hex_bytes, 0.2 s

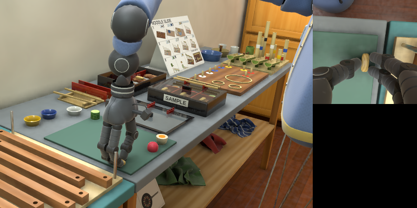R -61 489 885, 1 100 0, -53 0 -85, 13, tips 0 -18 177, 15 18 178, -15 17 179. Camera 520, 3 35 94, 100 -8 0

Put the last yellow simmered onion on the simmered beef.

80C7FC7FF800800800FFF8008178008007ED8008007E9800
